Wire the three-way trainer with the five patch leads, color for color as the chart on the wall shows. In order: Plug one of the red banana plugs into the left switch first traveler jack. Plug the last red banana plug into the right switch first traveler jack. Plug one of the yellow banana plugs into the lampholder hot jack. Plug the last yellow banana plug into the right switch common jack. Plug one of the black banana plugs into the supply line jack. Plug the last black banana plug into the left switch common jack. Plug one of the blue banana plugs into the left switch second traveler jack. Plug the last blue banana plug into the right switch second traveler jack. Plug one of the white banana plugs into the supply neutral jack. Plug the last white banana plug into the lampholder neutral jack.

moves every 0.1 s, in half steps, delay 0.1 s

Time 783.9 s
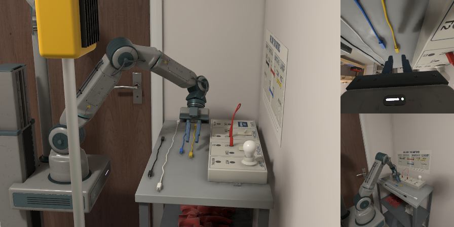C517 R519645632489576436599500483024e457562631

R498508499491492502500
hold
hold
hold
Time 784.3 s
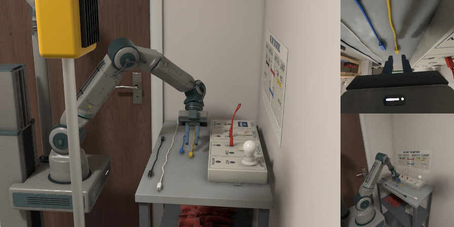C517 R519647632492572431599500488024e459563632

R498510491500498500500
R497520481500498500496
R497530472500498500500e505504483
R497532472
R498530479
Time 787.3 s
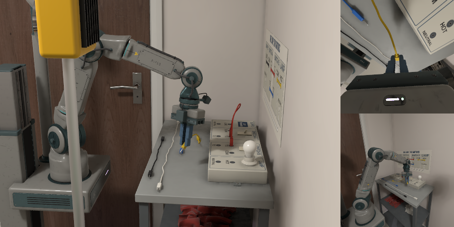C517 R511635595493600493572500430011e432552614

R496496439518528480500
R499494444518528480500
R508492455516528478500
R520490466515528477500
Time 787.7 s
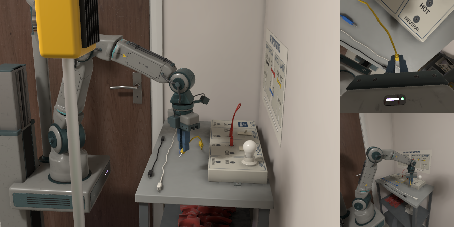C517 R511634585505600504558500419011e429551611

R531490477513528475500
R541488488513528475500
R550486499511528474500
R558484508511528474500
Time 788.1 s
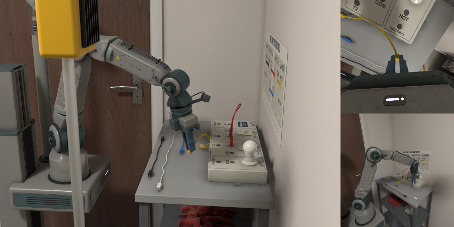C517 R519631581526596511539500408011e427551609

R561486512509528474500
R563488513507528473500
R563492513507528473500
R563496513505528472500
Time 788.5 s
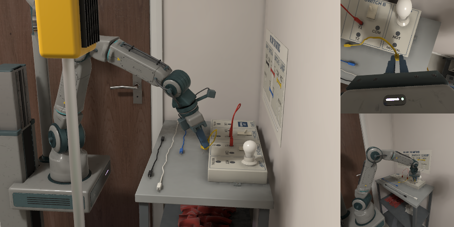C517 R530629583543590510523500403011e427551609

R561504511504528472500e505502495
R561510511502528471500e509504496
R561518506502528471500
R560524508499526473500
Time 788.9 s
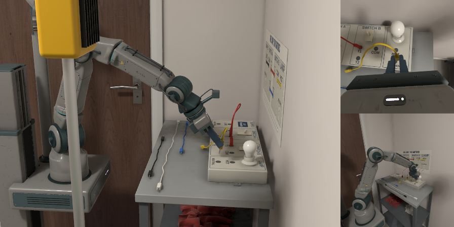C517 R544631586563578501501500400011e430552609

R546528506499520479500
R532526505498514485500
R513518497498510491500
R501508475
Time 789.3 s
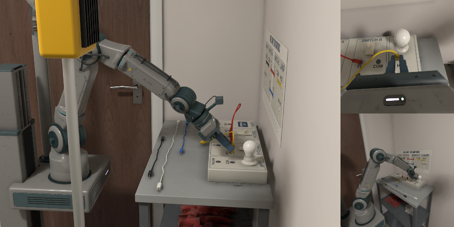C517 R552636588571570493490500401011e435554610

R498502491
R500500500
R499502502
hold
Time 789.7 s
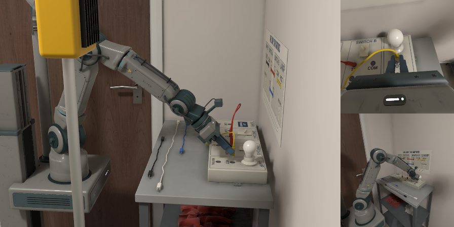C517 R551636586571570492489500401011e435554609

R501500504
hold
hold
hold
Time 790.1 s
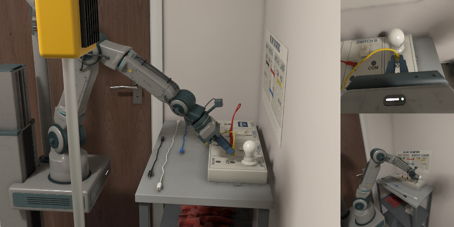C517 R551636587571570492489500401011e435554609

hold
R500502500
R499506502
R499512504
R499516504
R500524500
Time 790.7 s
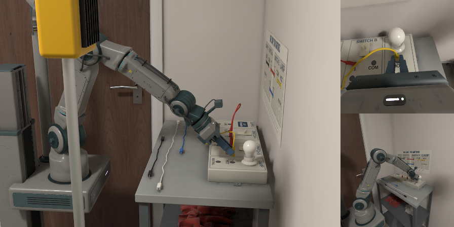C517 R551637587571570492489500401011e435554609

R501530498
R499536502
R499538502
R499534502
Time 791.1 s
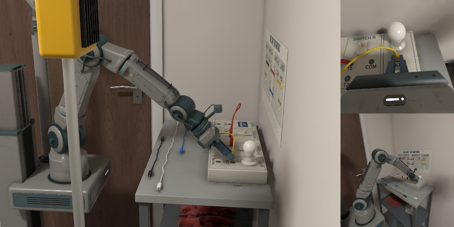C517 R551642587572569491489499401011e437555607

R500528500
R500510500
R500500500
R499496502
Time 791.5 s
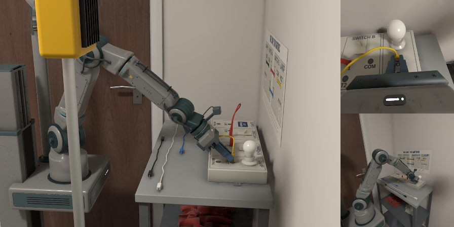C517 R551643587573568492489499401011e437556606

hold
hold
R499496502500498500513
hold
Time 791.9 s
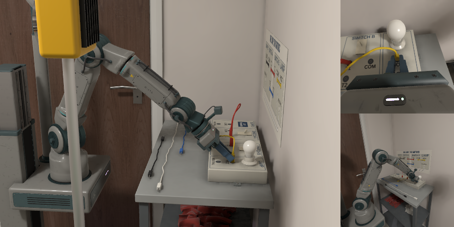C517 R551643587571570492489500401012e437555607

R498498499
hold
R498498499502502501500
R489488501501504502500
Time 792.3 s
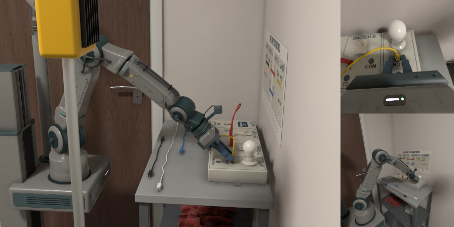C517 R551642587571570493490500401024e436555607

R478476504500508506500
R465464513501514513500
R460456526502522517500
R464460540505528520500
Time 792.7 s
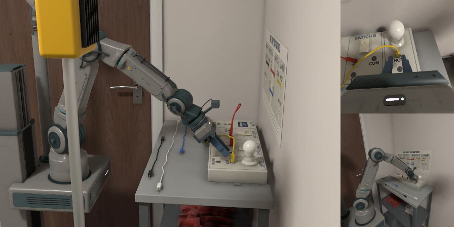C517 R546637589566574488483500402024e434552614

R472470548507532521500
R482480551506532522500
R485486554506532522500
R487488556509534521500
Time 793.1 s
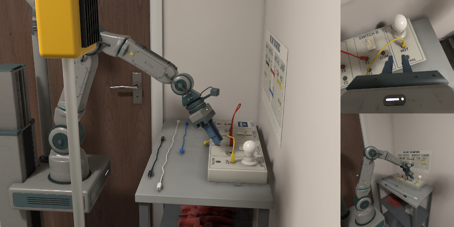C517 R540631600550584478460500409024e432549631

R489492557511534520500
R490492559511534520500e522506512
R492494560511532520500e524508511
R492496560514532518500
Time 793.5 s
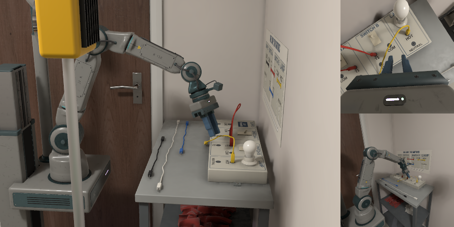C517 R538629612532591475439500421024e436551634

R492498560516532517500
R492500560517532515500
R493500556517532515500
R493504556519532515500
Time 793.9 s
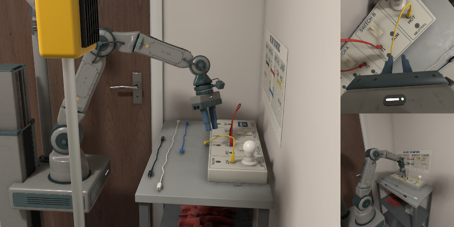C517 R536629624516597480423500436024e442553637

R495506555519532514500
R494510554520530512500
R494512552520532512500
R493516550520532510500
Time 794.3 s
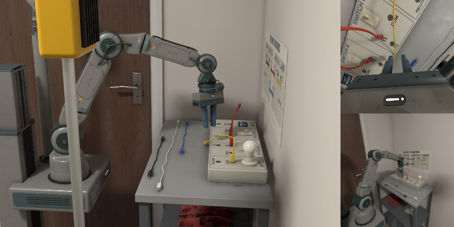C517 R535630635504600491411500455024e447556639

R495518548521532508500
R494524546523532508500
R495528542523532506500
R496534538524532504500
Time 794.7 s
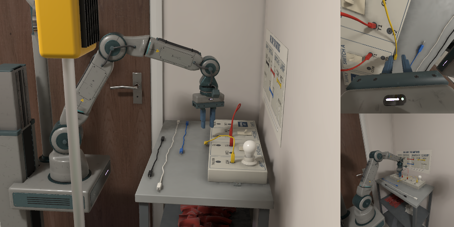C517 R534634643499600504404500473024e449557639

R494538536522530504500
R496536528518526503500
R497530520514520502500
R499516510508512500500
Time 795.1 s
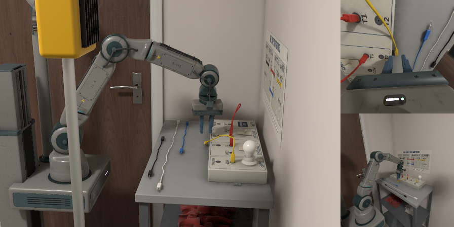C517 R533642650499598519400500494024e451558638

R501508504
hold
hold
R498500499
hold
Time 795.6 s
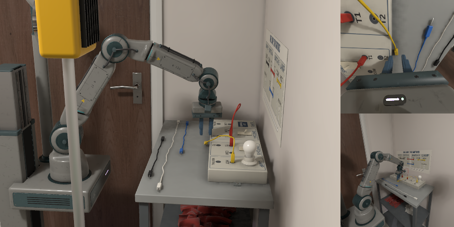C517 R533643651499598521400500496024e451558638

hold
R504496486498494499500
R506494471494486498500
R511496451490478497500
R514498442488472499500
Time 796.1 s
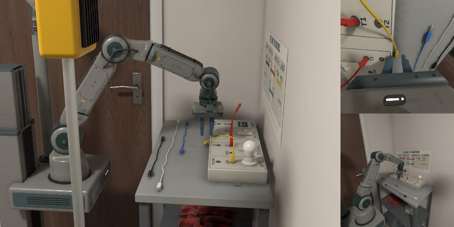C517 R534642647499598518400500490024e452558638

R515504438488470499500
R513508444490470497500
R510510455492476498500
R507510467496482499500
